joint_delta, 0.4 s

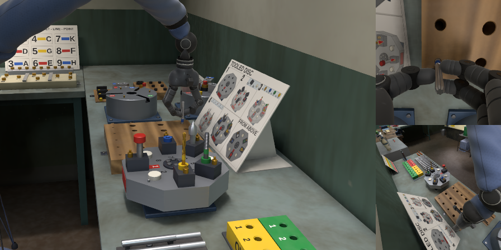R joints -41 137 30 105 -61 29 -17, 735 -435 877, -3 2 -100, -92 40 3, 1, tips 0 -14 158, 15 11 161, -15 7 158. Torso joints 496. Camera -166 -1609 1356, 59 74 -33, 79 -61 3

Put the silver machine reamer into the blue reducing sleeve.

R543510496491473541484499t500506497i500492496m500498499
